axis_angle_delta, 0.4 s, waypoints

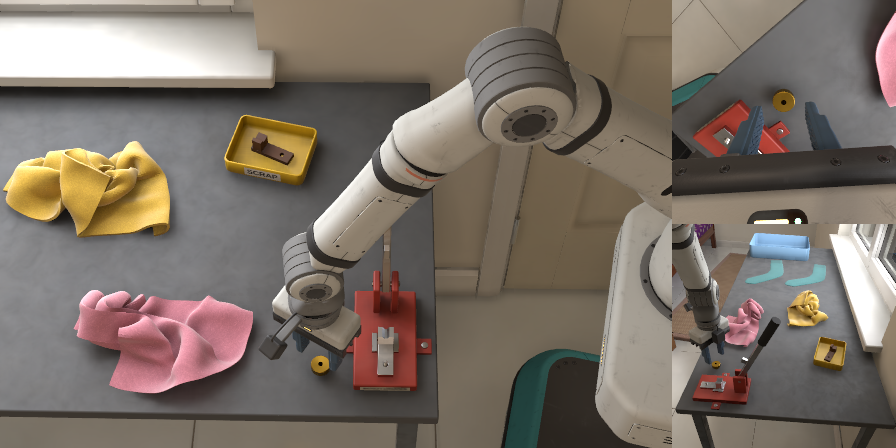R 547 178 56, 0 0 -100, 95 -32 0, 44. Camera 325 853 1426, 15 -54 -83, -97 -24 -2

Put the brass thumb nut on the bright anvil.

position: -0.1 0.0 -3.9; rotation: -0.35 -0.14 -0.93 0.1; gripper: 3.6
